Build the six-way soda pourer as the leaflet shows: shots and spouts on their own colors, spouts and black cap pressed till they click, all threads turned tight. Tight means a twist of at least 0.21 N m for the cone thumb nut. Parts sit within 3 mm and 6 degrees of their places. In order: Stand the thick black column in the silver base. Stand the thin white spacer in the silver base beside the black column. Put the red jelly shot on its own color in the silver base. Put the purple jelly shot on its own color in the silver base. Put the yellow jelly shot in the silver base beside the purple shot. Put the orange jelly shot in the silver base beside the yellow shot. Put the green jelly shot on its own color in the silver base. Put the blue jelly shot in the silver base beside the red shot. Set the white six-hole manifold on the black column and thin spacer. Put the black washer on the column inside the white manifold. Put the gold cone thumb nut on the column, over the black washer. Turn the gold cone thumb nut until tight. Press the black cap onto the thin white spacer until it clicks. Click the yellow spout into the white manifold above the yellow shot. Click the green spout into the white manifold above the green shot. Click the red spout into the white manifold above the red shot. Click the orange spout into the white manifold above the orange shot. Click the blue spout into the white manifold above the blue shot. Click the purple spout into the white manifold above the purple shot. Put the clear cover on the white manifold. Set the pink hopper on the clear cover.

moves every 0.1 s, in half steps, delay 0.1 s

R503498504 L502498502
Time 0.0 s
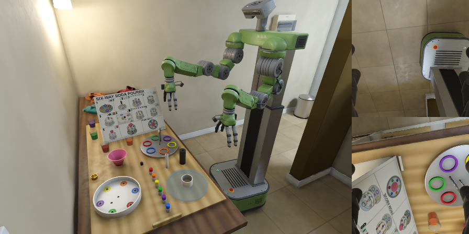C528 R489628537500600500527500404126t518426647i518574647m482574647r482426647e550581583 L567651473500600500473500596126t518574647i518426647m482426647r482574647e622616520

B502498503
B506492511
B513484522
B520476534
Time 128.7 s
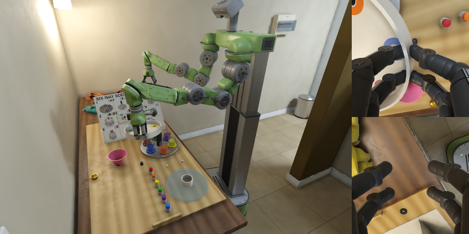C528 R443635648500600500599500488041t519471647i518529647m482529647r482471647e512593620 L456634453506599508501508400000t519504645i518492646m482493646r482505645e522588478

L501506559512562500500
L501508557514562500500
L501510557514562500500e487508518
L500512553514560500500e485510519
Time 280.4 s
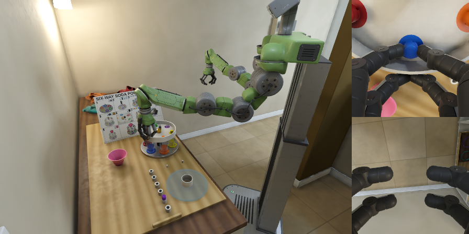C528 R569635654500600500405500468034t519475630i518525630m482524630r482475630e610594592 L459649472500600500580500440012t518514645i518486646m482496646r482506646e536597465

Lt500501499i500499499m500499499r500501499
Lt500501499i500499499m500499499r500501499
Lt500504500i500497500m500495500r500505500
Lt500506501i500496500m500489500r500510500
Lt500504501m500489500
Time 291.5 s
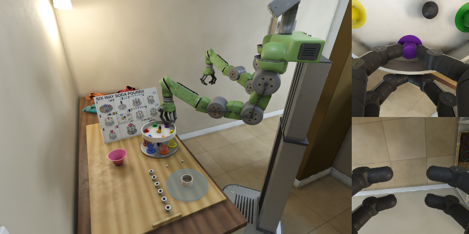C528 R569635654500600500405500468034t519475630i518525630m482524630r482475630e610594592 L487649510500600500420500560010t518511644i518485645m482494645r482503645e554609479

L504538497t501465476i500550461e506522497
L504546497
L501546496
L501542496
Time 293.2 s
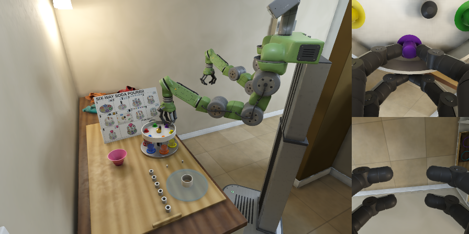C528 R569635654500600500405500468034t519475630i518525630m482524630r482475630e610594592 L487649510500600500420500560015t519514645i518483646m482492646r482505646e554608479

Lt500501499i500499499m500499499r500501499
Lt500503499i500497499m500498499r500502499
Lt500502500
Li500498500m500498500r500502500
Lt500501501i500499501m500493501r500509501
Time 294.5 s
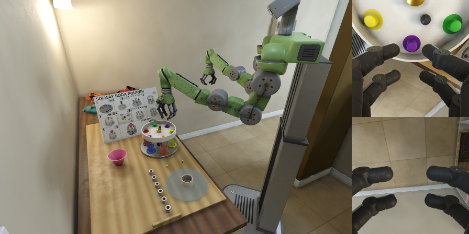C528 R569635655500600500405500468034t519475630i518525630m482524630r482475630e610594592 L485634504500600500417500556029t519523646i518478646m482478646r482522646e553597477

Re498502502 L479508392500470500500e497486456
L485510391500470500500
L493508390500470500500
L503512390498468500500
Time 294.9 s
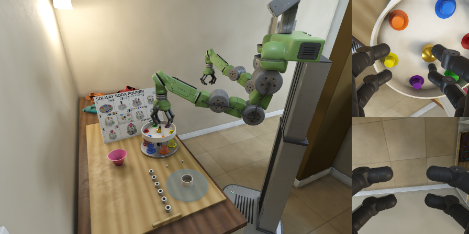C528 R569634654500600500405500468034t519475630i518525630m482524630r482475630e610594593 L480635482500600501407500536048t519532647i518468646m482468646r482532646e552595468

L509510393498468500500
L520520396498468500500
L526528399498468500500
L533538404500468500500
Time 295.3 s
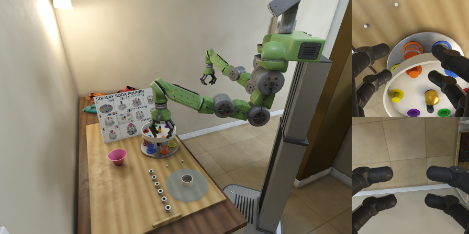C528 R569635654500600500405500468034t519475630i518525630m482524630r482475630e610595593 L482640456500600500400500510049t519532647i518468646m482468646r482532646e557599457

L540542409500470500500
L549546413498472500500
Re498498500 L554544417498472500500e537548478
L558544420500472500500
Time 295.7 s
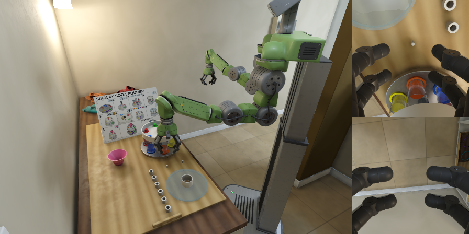C528 R569635654500600500405500468034t519475630i518525630m482524630r482475630e610594593 L491649437500600500401500487049t519532647i518468646m482468646r482532646e566608451

L563546423500472498500
L564546429498474498500
L563548437498478498500
L551544453500482500500
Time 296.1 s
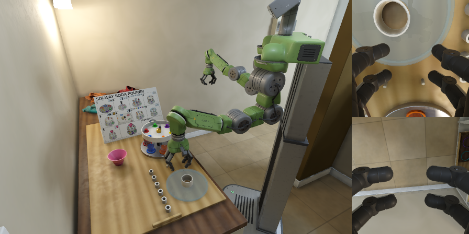C528 R569635654500600500405500468034t519475630i518525630m482524630r482475630e610594593 L503658422500600500405500470049t519532647i518468646m482468646r482532646e573614448

L536536470500488500500
L520522485
hold
hold
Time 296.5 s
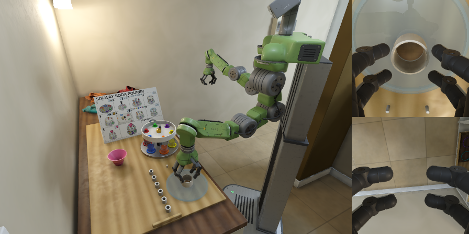C528 R569635654500600500405500468034t519475630i518525630m482524630r482475630e610594593 L511666415500600500408500461049t519532646i518468646m482468646r482532646e579619448

hold
L503520495
L503538495t500497500i500502500m500502500r500498500
L502530498t500492500i500508500m500508500r500492500
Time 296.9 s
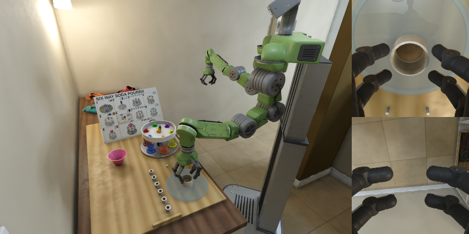C528 R569635654500600500405500468034t519475630i518525630m482524630r482475630e610594593 L511667415500600500408500461049t519532646i518468646m482468646r482532646e579619448

Lt500488500i500512500m500511500r500488500
Lt500489500i500511500m500511500r500488500
Lt500499499i500504499m500505499r500496499
Lt500494497i500511496m500512496r500489496
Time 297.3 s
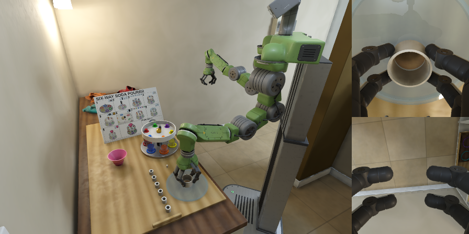C528 R569635654500600500405500468034t519475630i518525630m482524630r482475630e610594593 L511671415500600500408500461034t519524647i518474647m482473647r482526647e579621448

Lt499490496i500516494m500517494r500484494
L502498498
Li500514495m500515495
Li500513496
hold
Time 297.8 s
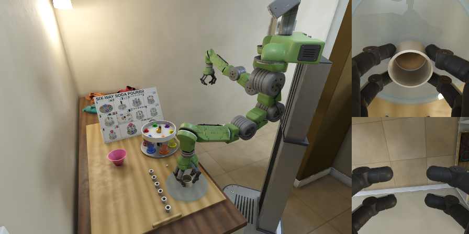C528 R569635654500600500405500468034t519475630i518525630m482524630r482475630e610594593 L511671415500600500408500461033t518524646i518476646m482475646r482526646e579621448

hold
hold
hold
L502498502
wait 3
L500472500
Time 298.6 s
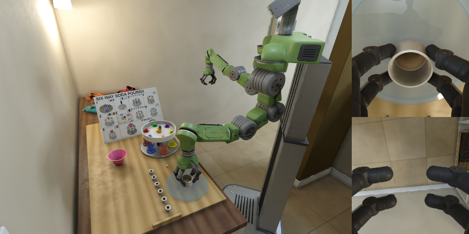C528 R569635654500600500405500468034t519475630i518525630m482524630r482475630e610594593 L511671415500600500408500461033t518524646i518476646m482475646r482526646e579621448

L496444501
L483430509
L469426519t500489496i500514495m500516495r500483494e467462495
L454430530t500488496i500517495m500518494r500480493e455466495
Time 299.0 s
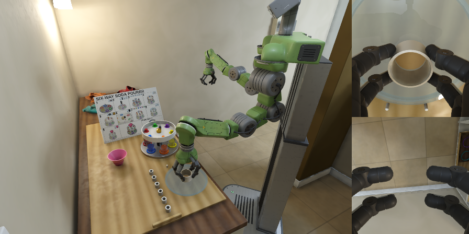C528 R569635654500600500405500468034t519475630i518525630m482524630r482475630e610594593 L508660416500600500408500461033t518524646i518476646m482475646r482526646e575614447

Re498502500 L443438535t500486495i500519493m500521493r500478492e451460498
L442446542t500486495i500521493m500522492r500477491
L442448546
L447448547
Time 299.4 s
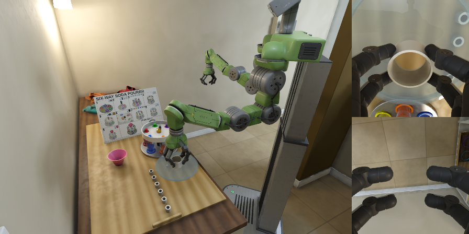C528 R569634654500600500405500468034t519475630i518525630m482524630r482475630e610594593 L497648423500600500408500461032t519523646i518475646m482475646r482525646e567607447

L449444551
L450446556
L455452560
L456466568
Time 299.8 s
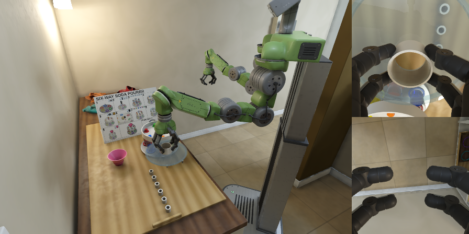C528 R569635654500600500405500468034t519475630i518525630m482524630r482475630e610594593 L485637435501600500408500461032t519523646i518475646m482475646r482525646e558597450

L459478575
L464488581
L471494584
L479496584
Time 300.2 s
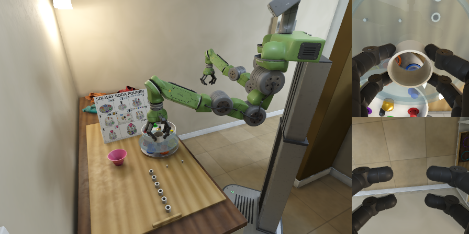C528 R569635654500600500405500468034t519475630i518525630m482524630r482475630e610594592 L476632451501600500408501461032t519523646i518475646m482475646r482525646e550591455

L485496587
L492496588
L498498589
L504504588
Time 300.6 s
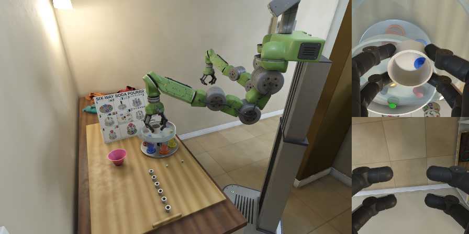C528 R569635654500600500405500468034t519475630i518525630m482524630r482475630e610594592 L472632470500600500408500461032t519523646i518475646m482475646r482525646e546589463

L507510584
L509516567
L509516547
L508512523
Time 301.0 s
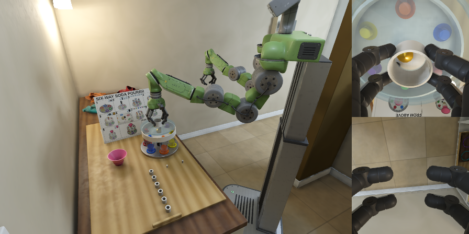C528 R569635654500600500405500468034t519475630i518525630m482524630r482475630e610594592 L473634488500600499408500461032t519523646i518475646m482475646r482525646e546589471

hold
L502498498
hold
L502500498
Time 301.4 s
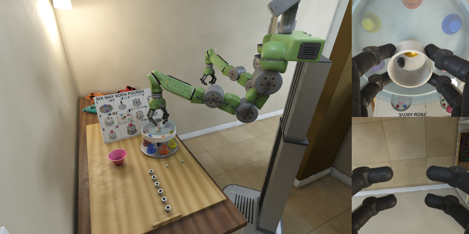C528 R569635654500600500405500468034t519475630i518525630m482524630r482475630e610594592 L473636491500600500408500461032t519523646i518475646m482475646r482525646e546590472

L502508498
L501518496502498500500
L501520496
L501518496e496520501
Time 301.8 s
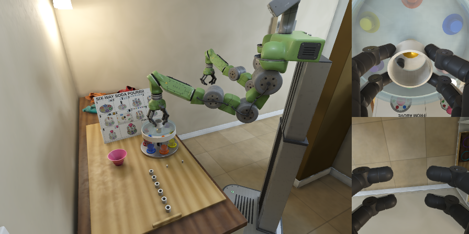C528 R569635654500600500405500468034t519475630i518525630m482524630r482475630e610594592 L473638491500600500408501460032t519523646i518475646m482475646r482525646e546592472

hold
L504502497
hold
hold
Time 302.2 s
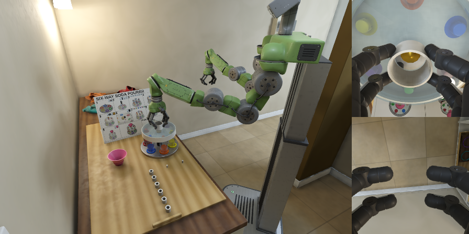C528 R569635654500600500405500468034t519475630i518525630m482524630r482475630e610595593 L473641491500600501408501460032t519523646i518475646m482475646r482525646e547594472

Lt499490497i500516495m500517495r500483495
L502500498t500497499i500506499m500506499r500494499
Lt500501500i500499500m500499500r500501500
Lt500501500i500499500m500499500r500501500
Lt500501500i500498500m500499500r500501500
Lt500502500i500498500m500498500r500502500
Lt500505500i500496500m500496500r500504500
Lt499506500i500495500m500495500r500505500
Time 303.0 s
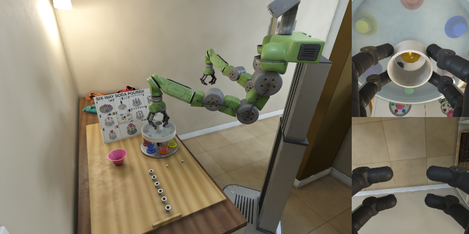C528 R569635654500600500405500468034t519475630i518525630m482524630r482475630e610595593 L473641491500600501408501460038t519527646i518472646m482472646r482528646e546594472

Lm500497500r500503500
Li500498500
L502494498
L502470498
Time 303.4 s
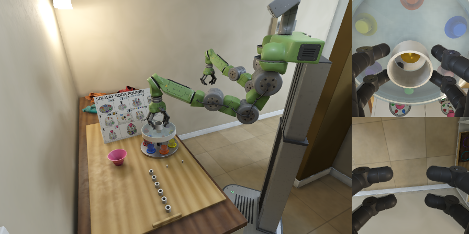C528 R569635654500600500405500468034t519475630i518525630m482524630r482475630e610595593 L473641491500600501408501460048t518532646i518468646m482468646r482531646e546594472

L502446498
L493434493500494502500e486464502
L481438485500484502500t500503500i500496500m500496500r500504500e476466500
L459462472503468504500t500509500i500491500m500491500r500510500
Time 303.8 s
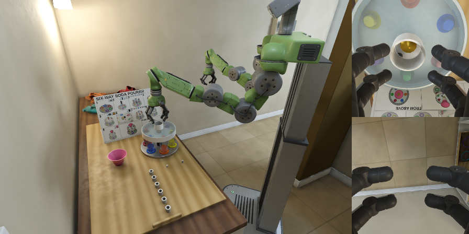C528 R569635654500600500405500468034t519475630i518525630m482524630r482475630e610595593 L472630490499600501410500457048t518532646i518468646m482468646r482532646e545589472

L439492459503454508500t500514500i500486500m500486500r500515500
L425516449506442509500t500517500i500483500m500483500r500517500
L419528446508436511500t500517500i500482500m500482500r500518500
L419534446508436511500t500513500i500486500m500486500r500514500
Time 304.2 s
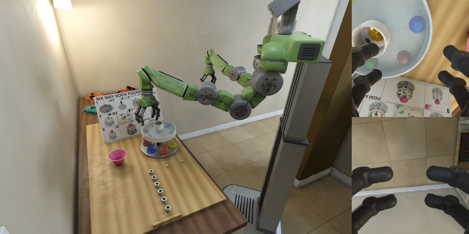C528 R569635654500600500405500468034t519475630i518525630m482524630r482475630e610595593 L458629482494600503431498428081t518549646i518452647m482452647r482548647e537585469

Re498498502 L423534449508442511500r500508500e452508477
L439528459506452509500
L457520470505464507500
L477508483503480506500
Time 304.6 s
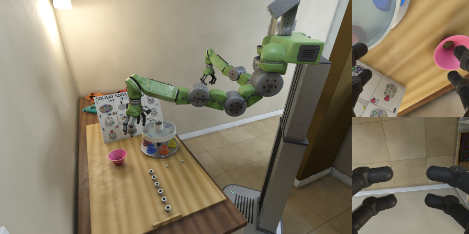C528 R569635654500600500405500468034t519475630i518525630m482524630r482475630e610594592 L442636472488599504465500406102t518559646i518441647m482441647r482559647e527585464

hold
hold
L504500499
hold
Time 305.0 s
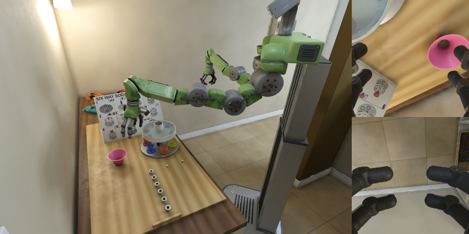C528 R569635654500600500405500468034t519475630i518525630m482524630r482475630e610594592 L440636471486599504470500405102t518559646i518441647m482441647r482559647e526585463

hold
B500503499
B498511495
B496523489
B494534483
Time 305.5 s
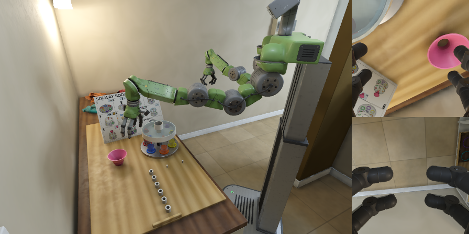C528 R569635654500600500405500468034t519475630i518525630m482524630r482475630e610594591 L440636471486599504469499405102t518559646i518441647m482441647r482559647e525585462

B493544479
B492552475
B492558473
B491560471
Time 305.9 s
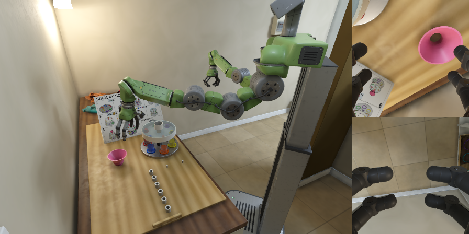C528 R575635639500600500403500474034t519475630i518525630m482524630r482475630e612594574 L434636465486599505463500407102t518559646i518441647m482441647r482559647e519585451

B491559472
B492555473
B493549476
B494541480
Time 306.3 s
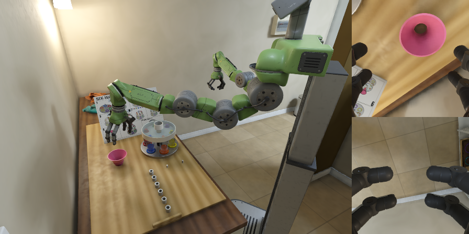C528 R580634618500600500402500483034t519475630i518525630m482524630r482475630e612594552 L425637457487599506456500410102t518559646i518441647m482441647r482559647e509585437

B495532485
B496521490
hold
hold
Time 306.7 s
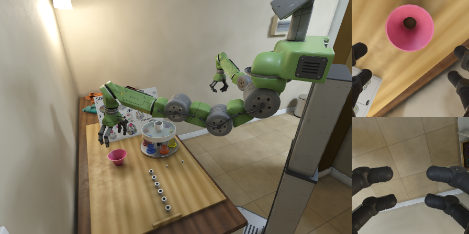C528 R582634607500600501401500487034t519475630i518525630m482524630r482475630e611594539 L420637453487599507451500413102t518559646i518441647m482441647r482559647e502585429

hold
hold
hold
hold
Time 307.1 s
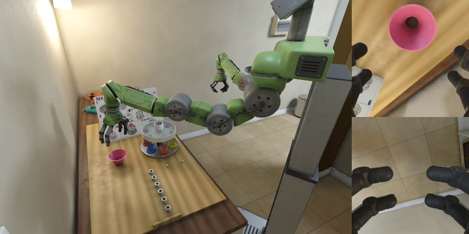C528 R583635608500600500401500488034t519475630i518525630m482524630r482475630e611594539 L421636454487599507451499413102t518559646i518441647m482441647r482559647e503585429

L501526492
L502552498
L502574502
L502580502
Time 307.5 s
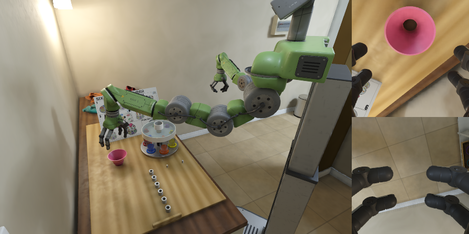C528 R583634607500600500401500487034t519475630i518525630m482524630r482475630e611594538 L420642453487599507451500413102t518559646i518441647m482441647r482559647e503588429

L504570499502500502500
L504550497502500502500
L504526497
hold
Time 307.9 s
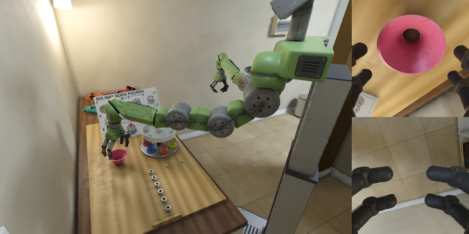C528 R583635607500600500401500488034t519475630i518525630m482524630r482475630e611594538 L420658454487599508451501413102t518559646i518441647m482441647r482559647e503596428

hold
hold
hold
L502498498
hold
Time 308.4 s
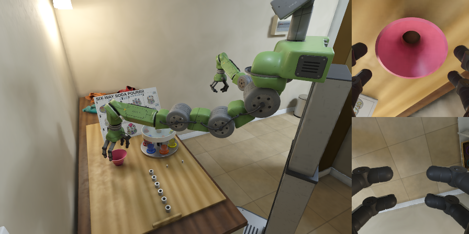C528 R583635607500600500401500488034t519475630i518525630m482524630r482475630e611594538 L420658454487599508451500413102t518559646i518441647m482441647r482559647e503596428

hold
L504512497
L504536497
L503552495
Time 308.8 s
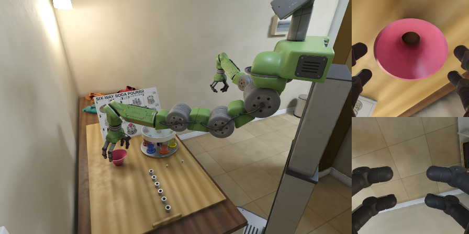C528 R583635607500600500401500488034t519475630i518525630m482524630r482475630e611594538 L420660453487599508451500413102t518559646i518441647m482441647r482559647e503596428

L503554495
L504542497
hold
hold
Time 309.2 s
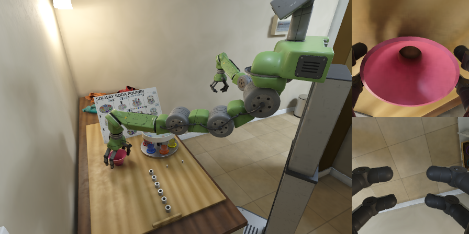C528 R583635607500600500401500488034t519475630i518525630m482524630r482475630e611594538 L420671453487599508451500413102t518559646i518441647m482441647r482559647e503600428

hold
Lt500492500i500506500m500506500r500495500
Lt500486500i500511500m500511500r500489500
Lt500487500i500512500m500512500r500489500
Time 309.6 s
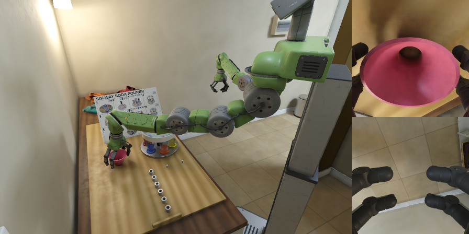C528 R583635607500600500401500488034t519475630i518525630m482524630r482475630e611594538 L420670453487599508451500413094t518554646i518444647m482444647r482556647e503600428

Lt500493500i500512500m500512500r500489500
Li500512500m500512500r500488500
Lt500498500i500512500m500512500r500488500
Lt500504500i500512500m500499500r500501500
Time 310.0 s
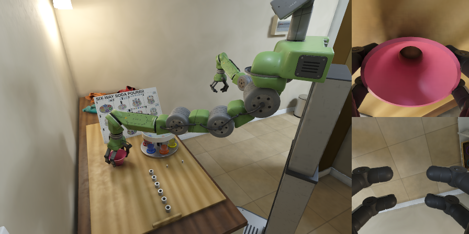C528 R583635607500600500401500488034t519475630i518525630m482524630r482475630e611594538 L420671453487599508451500413070t518545646i518459647m482458647r482543647e503600428

Lt500502501i500503500m500506500r500496500
Lt500495500i500506499m500513499r500488499
Lt500488499i500509498m500518497r500481497
Lt500489499i500510498m500516498r500483498
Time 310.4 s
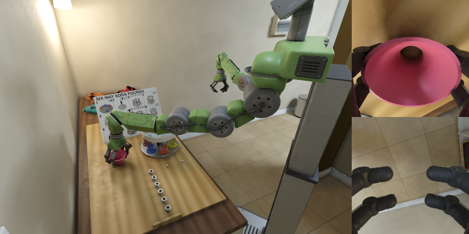C528 R583635607500600500401500488034t519475630i518525630m482524630r482475630e611594538 L420671453487599508451500413064t518545647i518465646m482460646r482541646e503600428

Lt500492500i500509499
Lt500494500m500515499
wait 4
L504498499
hold
hold
hold
L506472499
L511446502
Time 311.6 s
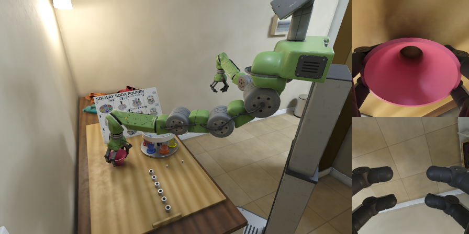C528 R583635607500600500401500488034t519475630i518525630m482524630r482475630e611594538 L420671453487599508451500413060t518543646i518467645m482461645r482539645e503600428

L524428512
L540422524
L552420534
L559426539
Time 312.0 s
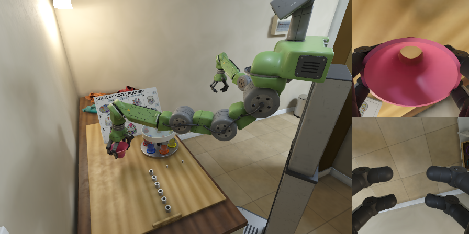C528 R583635607500600500401500488034t519475630i518525630m482524630r482475630e611594538 L425657456486599508451500413060t518543646i518467645m482461645r482539645e508599429

L563430543
L563432543
L563434543
L566436544
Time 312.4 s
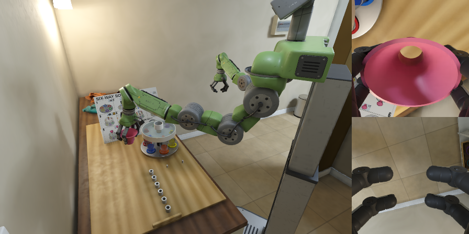C528 R583635607500600500401500488034t519475630i518525630m482524630r482475630e611594538 L437641465486599508451500413060t518543646i518467645m482461645r482539645e516596432

L570444548
L573450549
L577456551
L577464553e538486520
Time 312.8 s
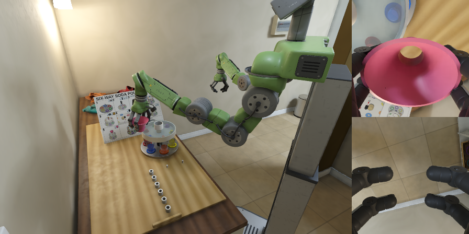C528 R583635607500600500401500488034t519475630i518525630m482524630r482475630e611594538 L452629476486599508451500413060t518543646i518467645m482461645r482539645e525592436

L577478553e536496521
L575494551e535504519
Re498498502 L559510539e525518516
L541518528
